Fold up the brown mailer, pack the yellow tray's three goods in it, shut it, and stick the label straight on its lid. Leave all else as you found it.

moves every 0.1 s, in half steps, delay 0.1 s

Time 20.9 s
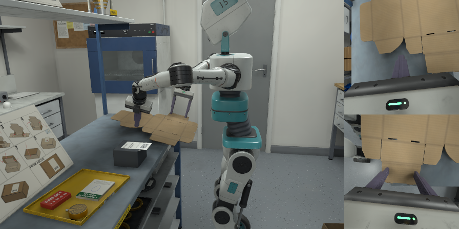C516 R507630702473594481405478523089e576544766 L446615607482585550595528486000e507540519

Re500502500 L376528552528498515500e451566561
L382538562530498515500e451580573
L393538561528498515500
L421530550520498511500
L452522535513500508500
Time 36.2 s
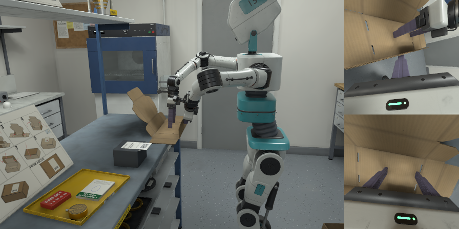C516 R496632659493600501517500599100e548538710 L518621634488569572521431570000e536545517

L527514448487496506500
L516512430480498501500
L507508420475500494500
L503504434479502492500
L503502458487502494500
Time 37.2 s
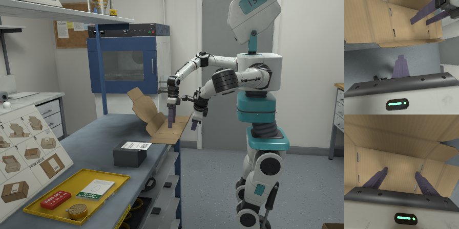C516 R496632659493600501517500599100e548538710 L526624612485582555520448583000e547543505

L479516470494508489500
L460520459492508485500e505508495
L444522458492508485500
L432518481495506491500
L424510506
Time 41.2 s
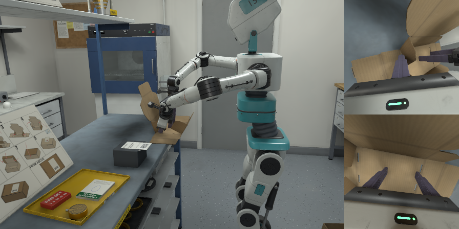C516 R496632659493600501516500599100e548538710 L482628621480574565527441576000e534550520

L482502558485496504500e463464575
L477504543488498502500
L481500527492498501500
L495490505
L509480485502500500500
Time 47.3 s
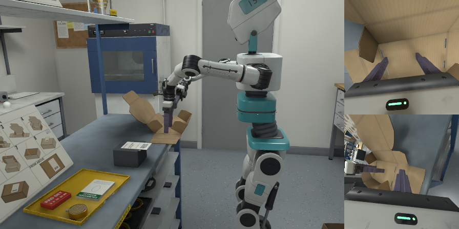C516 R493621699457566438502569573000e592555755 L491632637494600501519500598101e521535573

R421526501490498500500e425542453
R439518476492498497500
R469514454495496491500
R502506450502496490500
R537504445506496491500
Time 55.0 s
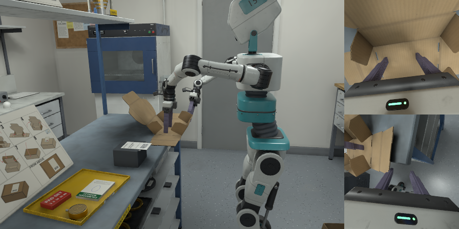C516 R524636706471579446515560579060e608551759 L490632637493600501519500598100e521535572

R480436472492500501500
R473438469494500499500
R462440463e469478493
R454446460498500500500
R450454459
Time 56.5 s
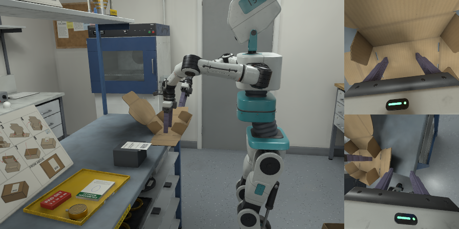C516 R511623709473584454516551584060e599544757 L490632637493600501519500598100e521534573

L504424499
L507406495500506500500e513448480
L508406491500514500500e516446478
L506426479498538500500
L502452466496562497500
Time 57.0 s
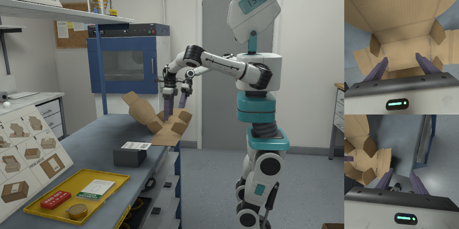C516 R511624710473585455516550585060e599545757 L492611635492600502527500596100e524524568

L500478453494582497500
L497494447494596499500e500508449
L497500445494602499500e502508450
L497498447494602499500e502512452
L499498447494600499500e504514454
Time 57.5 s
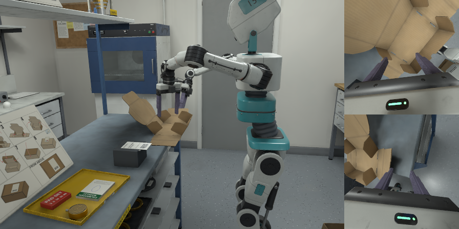C516 R511624710473585455516550585060e599545757 L492606622496600502589503545100e525523554

L498498451494592499500e505512460
L498498463496570499500e505506470
L498500475496544499500e503504482
L500502488498522502500
hold
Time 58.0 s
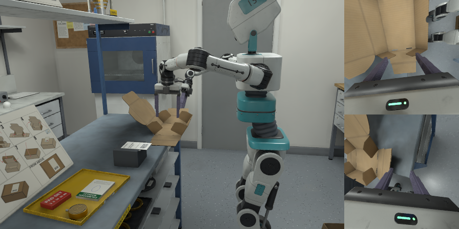C516 R511624710473585455516550585060e599545757 L491606612497600501598503482100e526526545

hold
hold
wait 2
R502498500 L502500502
hold
hold
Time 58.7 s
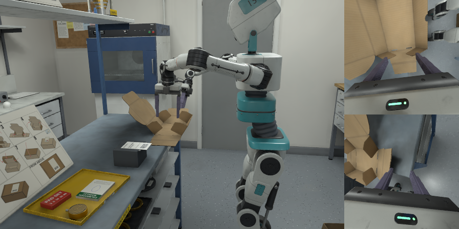C516 R511624710473585455516550585060e600545757 L492606612497600501598504481100e526526544

hold
L500502500500500500528
L500506498
L500512498500502500500
L498516498
L498518498500502500500
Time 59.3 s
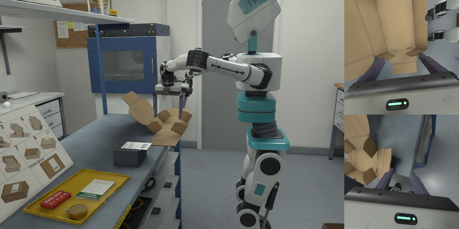C516 R511623710473585455516550585060e600545757 L492608612497600501598504480128e526527544

L498518498500502500500
L500520500
L500522500
L500518500
L500512500
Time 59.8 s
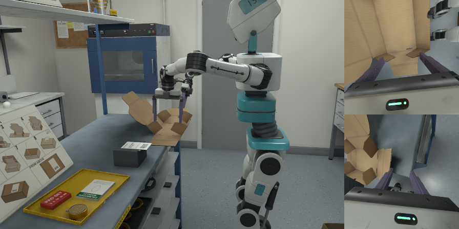C516 R511623710473585455516550585060e600545757 L491612611497600501598504479128e525529544

hold
hold
L502514502500500498460
L503516505500500498460
L507520507498502498460
L509524510499502496500
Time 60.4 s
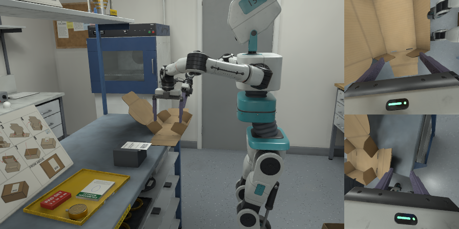C516 R512623710473585455516550585060e600545757 L491612612496600501598504479128e525530545

L507526507
L503526505501500496468
hold
L504518501
hold
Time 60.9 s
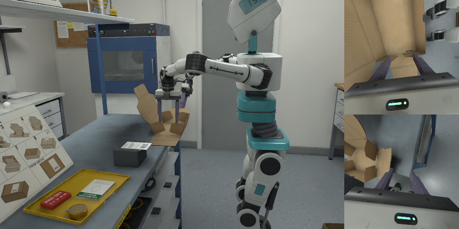C516 R512623710473585455516550585060e600545757 L492614614498600501598502478080e524530547

hold
L504520501498500498462
L506522503499500494500
L505518507499500492500
L505514509499500492500
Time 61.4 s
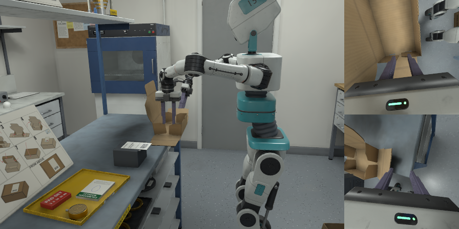C516 R511623710473585455516550585060e600545757 L493616614501600500598499478042e523532547

L505518509499500492500
L503520507499500494500
hold
hold
hold
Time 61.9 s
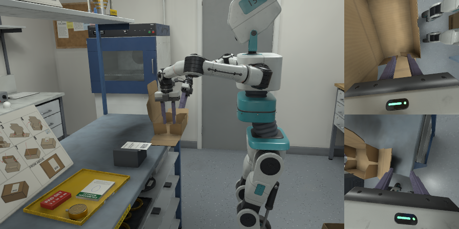C516 R512623710473585455516550585060e600545757 L494616616505600499598495478041e522533551

R496496487496500499500 L500518498498502498497
R494488475490500500500
R489478454483500503500 L501518496
R486470437481500505500e490496496 L501518496500500500500
R485464429483500503500 L501518496e500500500
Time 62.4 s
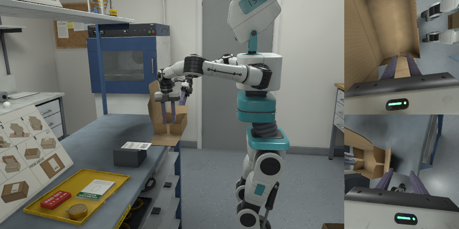C516 R510620703472580448516558580060e599546757 L494617616506600499597494478037e522533551

R485460429488500502500
R485462433
R485466435500500500500
R486474439506500499500 L501518494498500500503
R485482445511500498500
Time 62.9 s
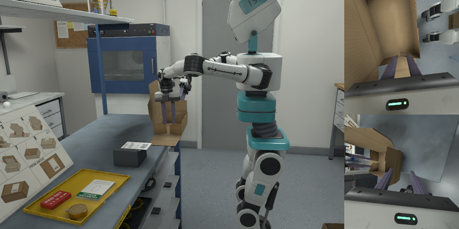C516 R507610685470577443515562577060e593542755 L494617616505600499597495478036e523532551

R486492447509500497500
R486500449506500499500 L503518496500500498500
R487508453504500499500
R487514455504500499500
R486518459509500497500e458482471
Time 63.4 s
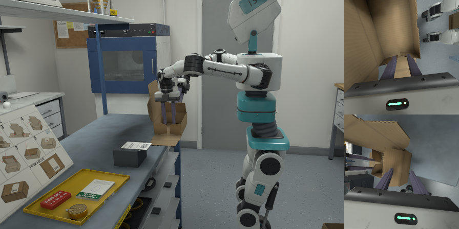C516 R504609671472581449516556581060e582536749 L494616616505600499597495478038e523532551

R488522464515500496500e454472462
R489526470525500498500e448460449
R491534478535502500500e444452436
R496540489541506507500e448458435
R500542498542508515500e457472442
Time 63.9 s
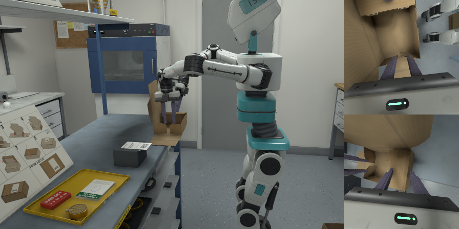C516 R501616663472591468517537591060e569528737 L494617616506600500597495478038e523533551

R507540507539510523500e466496460
R512536514534510530500e472510471
R513532520530506529500
R514526525526504527500
R511518522521504518500
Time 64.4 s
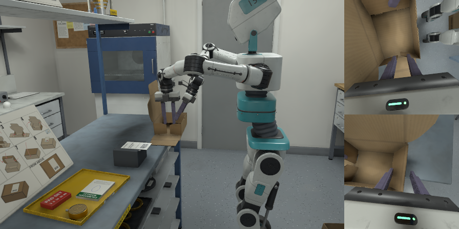C516 R504625666449586500519511598060e560526726 L494617616505600500597495478038e523532551

R507512517514502511500e488522490
R502506511510500504500e496514501
R501504504504500501500
hold
hold
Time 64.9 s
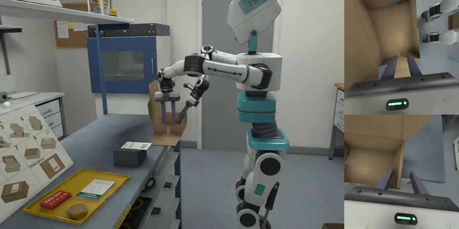C516 R506626669442581508519503598060e558530724 L494617616506600500597494478038e523533551

R498502502502500498460
R498500502507500497460
R498500500512500498460
R500500502519500497463
R501500508523502496500
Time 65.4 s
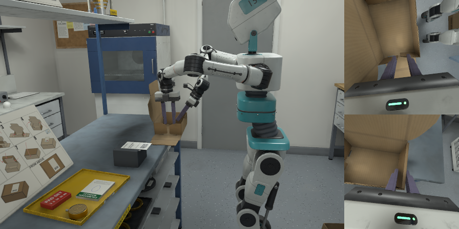C516 R506626668443581513518498598023e556529721 L494616616506600500597495478038e523532551

R501500508523502496500 L501520496
R499502506523500498500
R496506497521500497500 L501518496
R494502497517500497500 L501510496
L500498498
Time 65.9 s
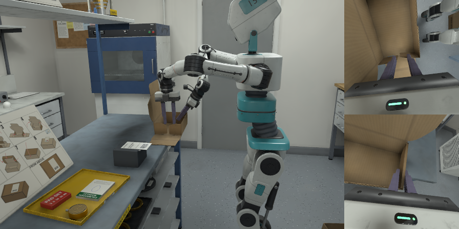C516 R506626669444580524518483597016e552528713 L494616616506600499597494478039e523533551

R496504497 L505480507500490498500
R500504500504502501500 L511464520500478498500
R502506500498502502500e498498498 L522468538500460498500
R500506500492502501500 L529482556502442498500
R498504500488500500490 L536492567503428496500e500482536
